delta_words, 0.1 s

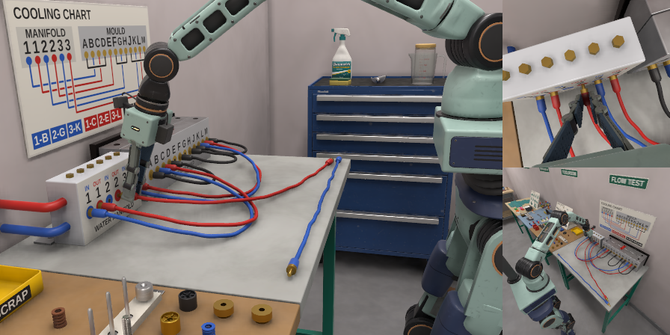R -261 323 979, -31 94 10, 29 -1 96, 16. Base. Camera 398, -1 28 96, 100 3 0

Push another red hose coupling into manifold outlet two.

R left 7 up 1 away 2 tipaway 0 close 16
